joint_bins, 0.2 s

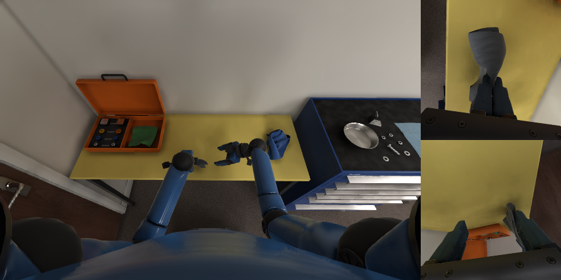R joints -2 8 80 46 -78 -82, 516 -46 82, 16 71 -68, -98 22 0, 80. L joints -21 -6 108 -10 -77 -69, 478 101 105, 45 0 -89, 89 0 45, 7. Torso joints 774. Base. Head 0 57. Camera 100 0 887, 54 0 -84, 0 -100 0

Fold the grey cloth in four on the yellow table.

127 131 116 142 136 119 217 135 148 121 138 97 118 0 128 128 128 128 128 128
